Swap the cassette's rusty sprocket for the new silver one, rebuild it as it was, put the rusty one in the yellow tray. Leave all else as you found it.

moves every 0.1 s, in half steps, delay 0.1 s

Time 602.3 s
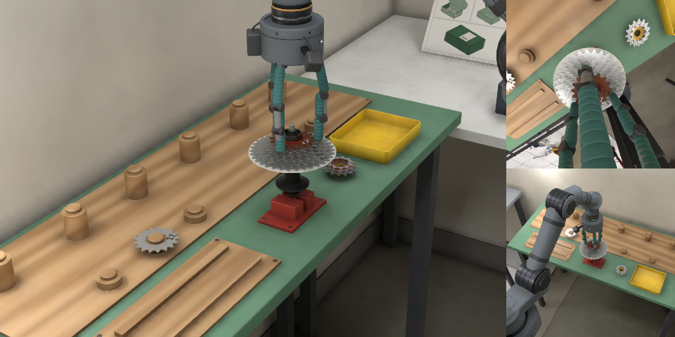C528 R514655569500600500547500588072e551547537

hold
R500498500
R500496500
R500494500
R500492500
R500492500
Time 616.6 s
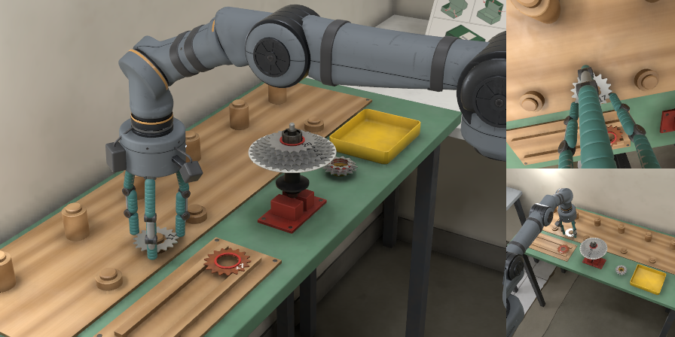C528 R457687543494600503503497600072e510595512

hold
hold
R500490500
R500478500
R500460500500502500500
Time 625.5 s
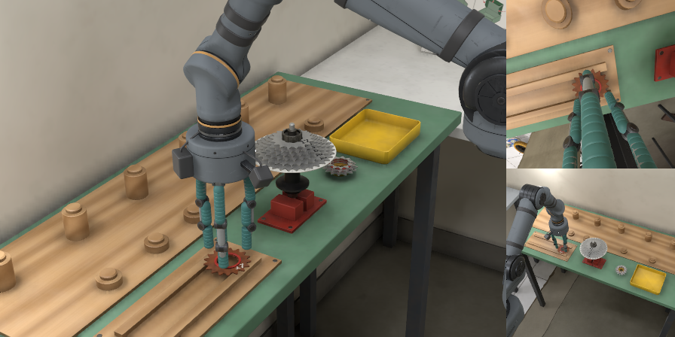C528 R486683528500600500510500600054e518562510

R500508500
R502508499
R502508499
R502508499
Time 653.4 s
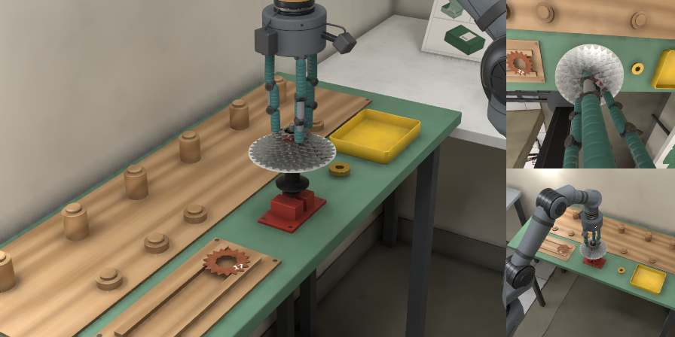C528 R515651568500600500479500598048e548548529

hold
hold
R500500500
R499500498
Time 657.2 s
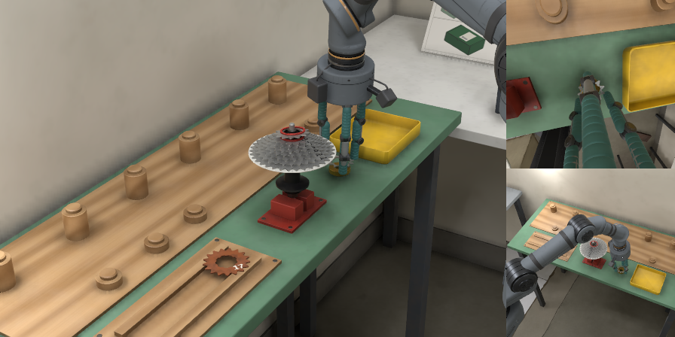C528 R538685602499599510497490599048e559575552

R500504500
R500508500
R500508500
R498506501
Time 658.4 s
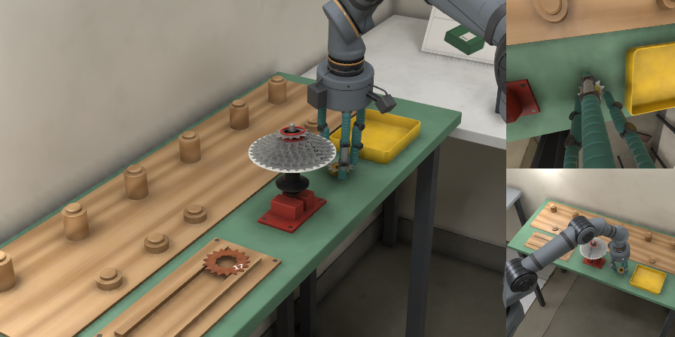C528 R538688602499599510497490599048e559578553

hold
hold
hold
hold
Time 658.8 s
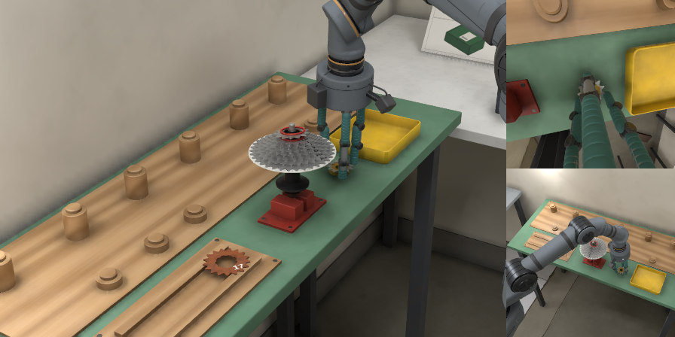C528 R538688602499600510497490599048e559578553

hold
R500500500500500500511
hold
hold
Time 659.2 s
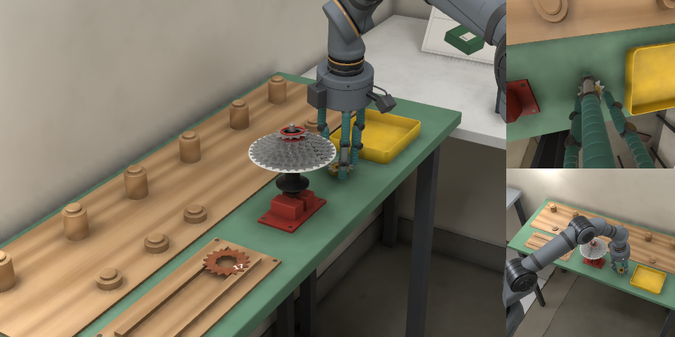C528 R538688602499600510497490599052e559578553

hold
hold
hold
R500490500
R500478500
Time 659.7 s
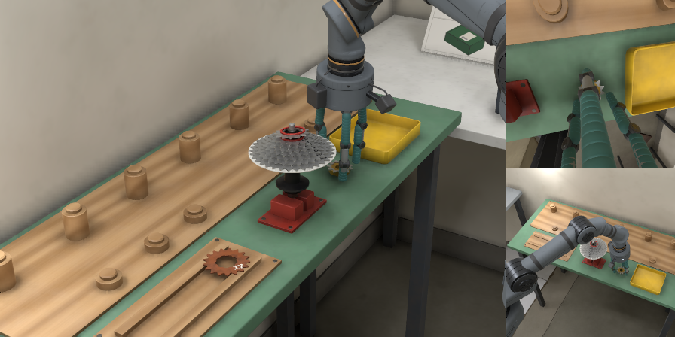C528 R538688602499600510497490599059e559578553

R500458500
R500440497500496500500
R500420497497490500500
R498406497496486498503
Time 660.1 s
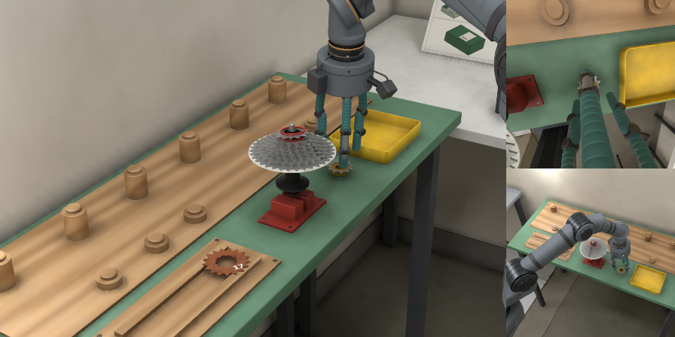C528 R538677602499599510494490599059e560568550

R492400489496482498500
R484400477493478497505
R471410459493476497500
R458424444493476497500
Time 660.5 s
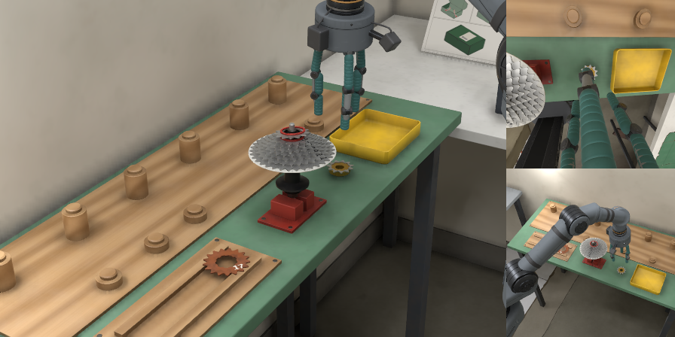C528 R536655599499600507480493598064e561556544

R446446428495476496500
R440466420495478496503
R439484418494482499500
R441494421494484499500
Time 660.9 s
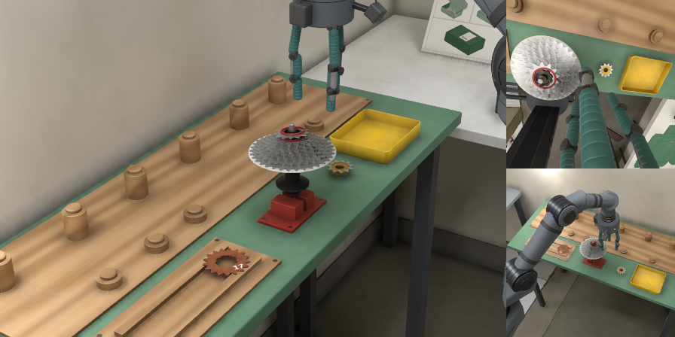C528 R526645585499600504465496594067e556550536

R452504436496484498500
R464510452496486498500
R477516472496490501500
R492518486496494501503
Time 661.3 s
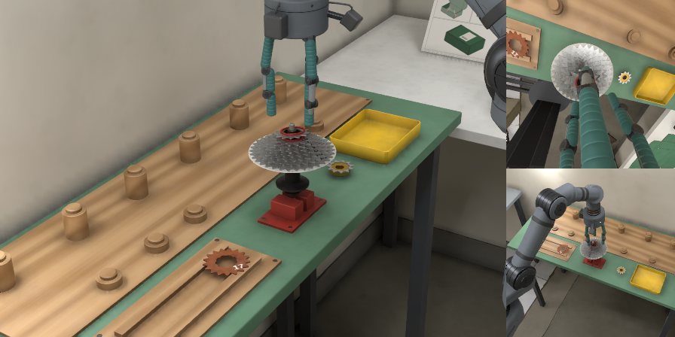C528 R514645570500600501454499589067e549547528

R499512496
R500504500500498500500
hold
R500500500500500500503
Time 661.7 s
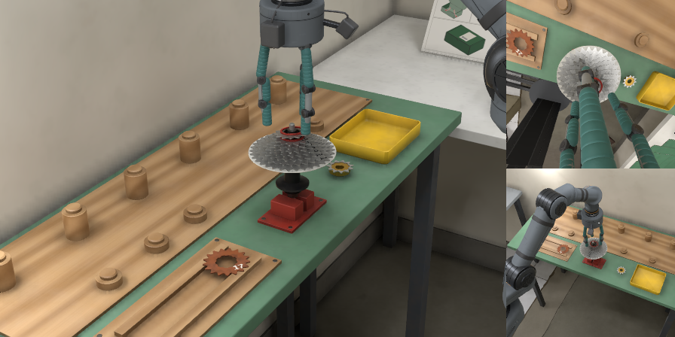C528 R514648569500600500452500588067e549548529

R500500500500500500503
hold
hold
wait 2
R500504503494500499500
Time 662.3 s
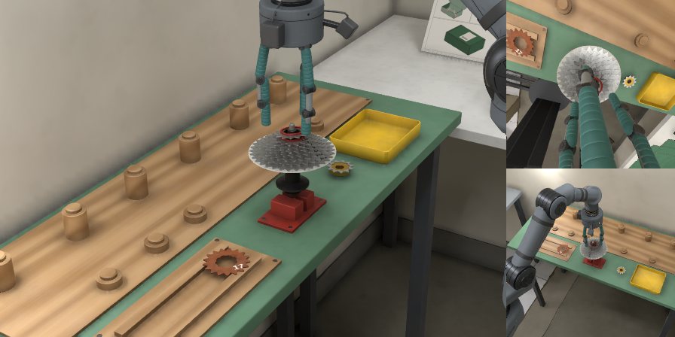C528 R514648569500600500451500587070e549548529

R498510504486500498500
R499514506482500496500
R500516503483500497496
R500516500489500498500
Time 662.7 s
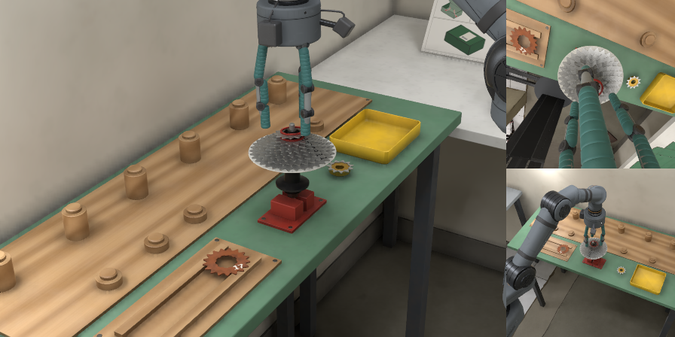C528 R514650570503599490451510587070e547556535

R502512499
R500506500
hold
hold
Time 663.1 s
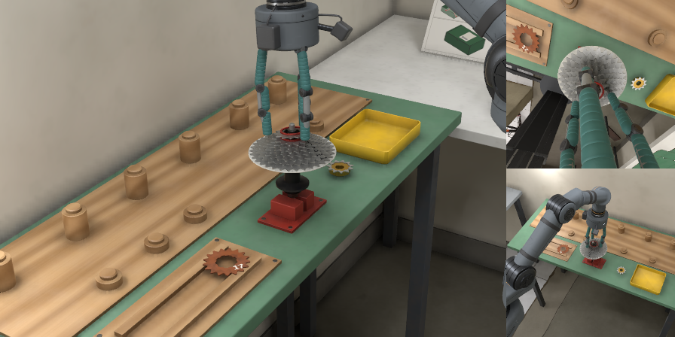C528 R514652570503599487452513587066e546558536

R500500500500500500485
hold
hold
hold
hold
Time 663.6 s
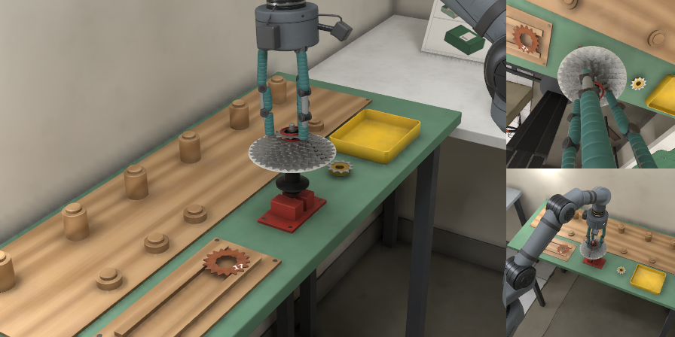C528 R514652570503599487452513587057e546558536

hold
R500500500500500500494
hold
hold
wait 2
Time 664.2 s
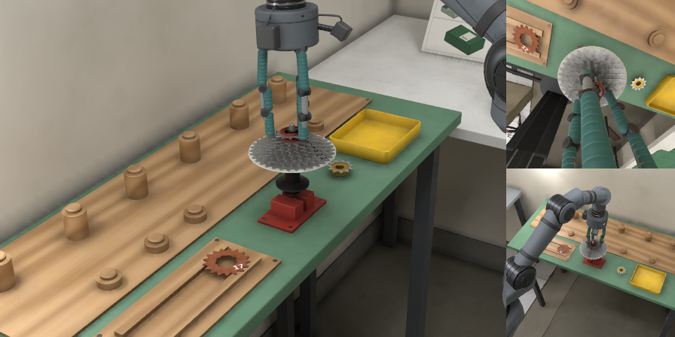C528 R514652570503599487452513587056e546558536

R500498500504500502500
R500498500508500501500
R502496499511500502500
R500494497511498502500
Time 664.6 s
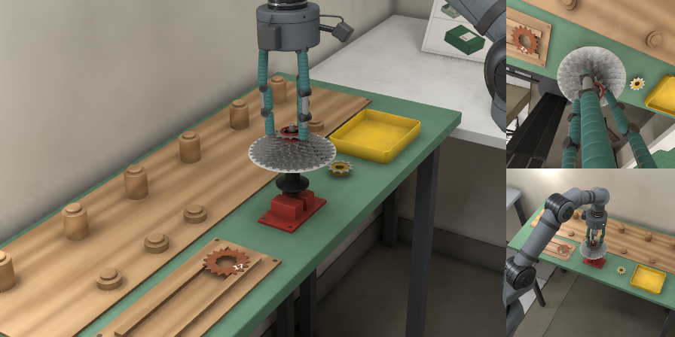C528 R514652570502600491451509587056e547554533

R500496497512498503500
R500498497511498502500
hold
R500498500503500500500
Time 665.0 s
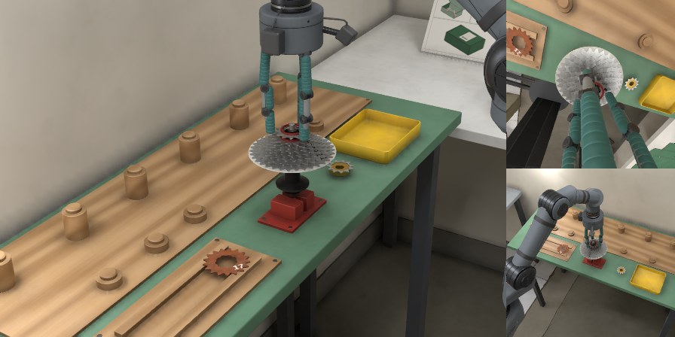C528 R514651569500600499450500587056e548549530

hold
hold
hold
R500502500
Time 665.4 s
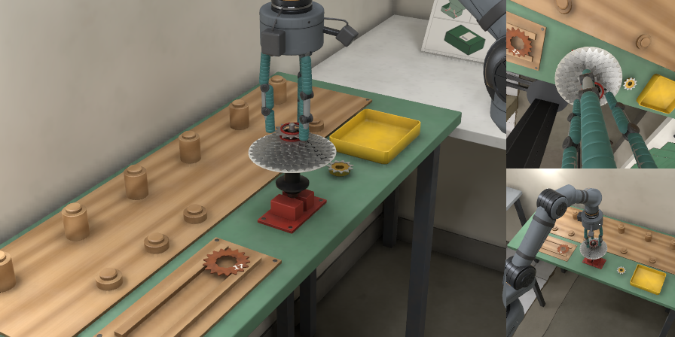C528 R514651569500600500450499587056e548549529

R500504500
hold
R500502500
R500504500
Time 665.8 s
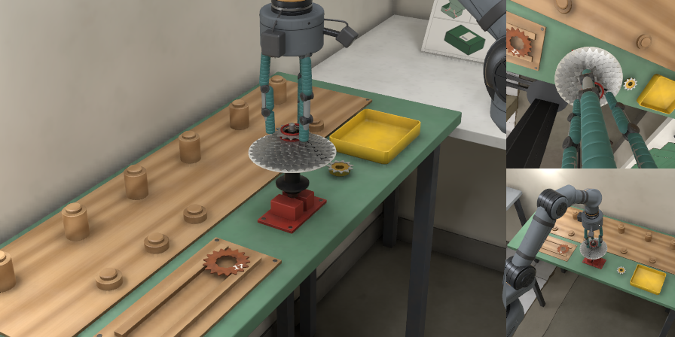C528 R514651569500600500450500587056e548549530

hold
R500500500
hold
hold
hold
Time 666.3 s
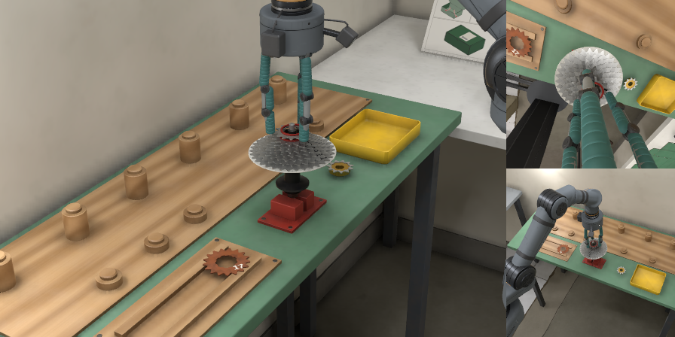C528 R514651569500600500450500587056e548549530

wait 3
R498502501
R497502500
R499502498
R500502497
hold
R503502500
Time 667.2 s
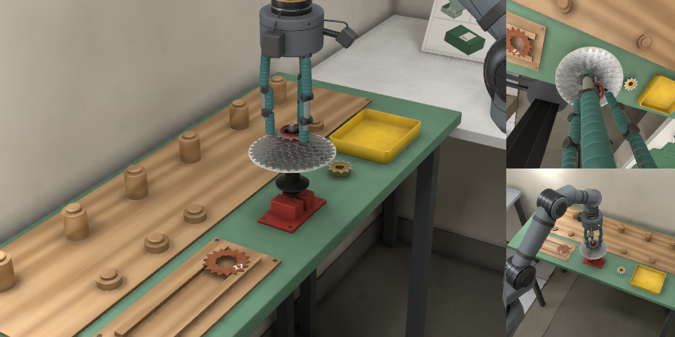C528 R514651569500600500450499587056e548549529

hold
R502502503
R501502504
R498500504
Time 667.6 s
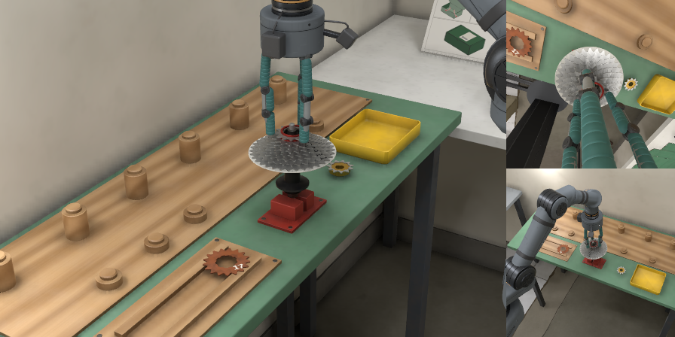C528 R514652569500600500450500587056e548549530

R497500502
R497500500
R498500497
hold
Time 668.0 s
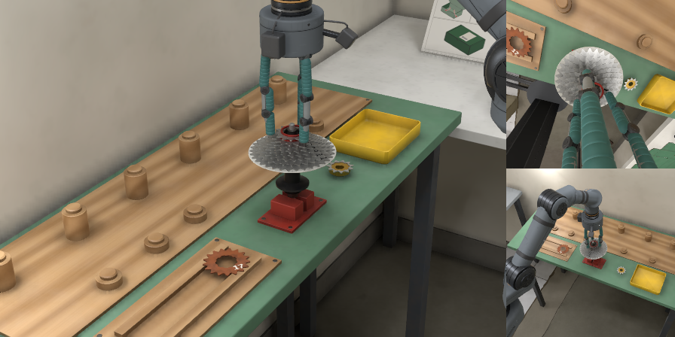C528 R514652569500600500450499587056e548549530

R502500496
R502502499
hold
R500502503
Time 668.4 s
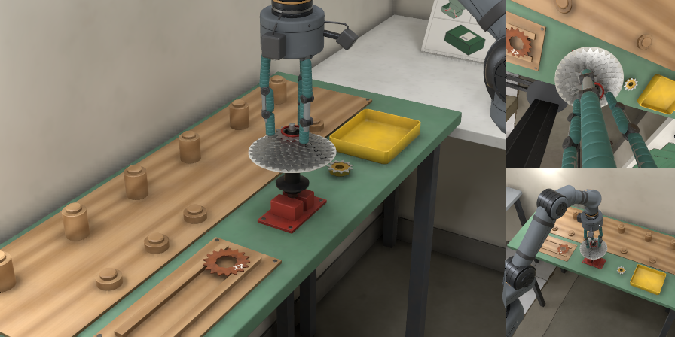C528 R514652569500600501450499587056e548549529

hold
R500500500
hold
hold
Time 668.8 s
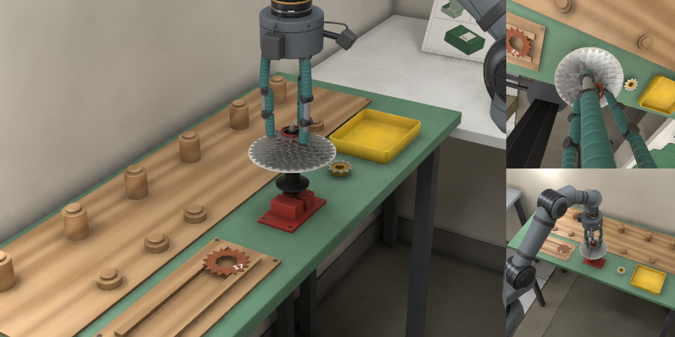C528 R514652569500600500450500587056e548549530

R500502500
hold
R500504500
hold
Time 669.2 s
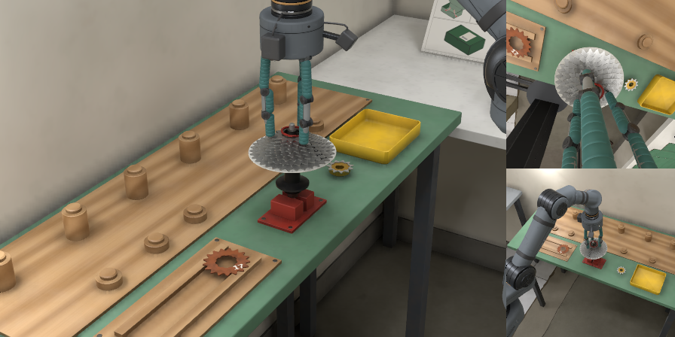C528 R514653569500600500450500587056e548550530

R500500500
hold
hold
hold
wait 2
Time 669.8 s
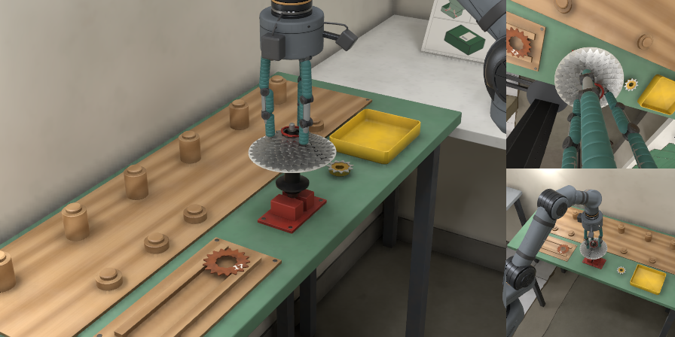C528 R514652569500600500450500587056e548550530

R500500500500500500510
R500500500500500500509
hold
hold
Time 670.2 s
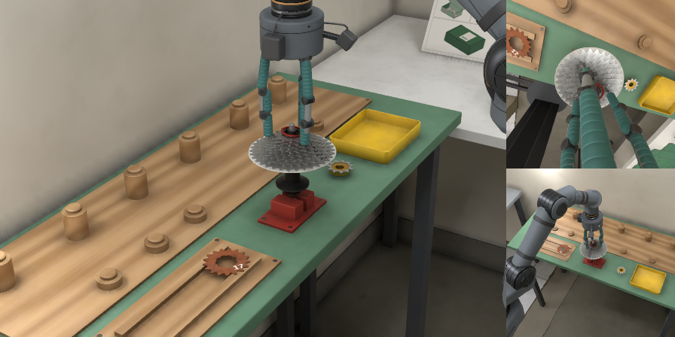C528 R514653569500600500450500587065e548550530

hold
hold
R500498500
R500494500500500500488
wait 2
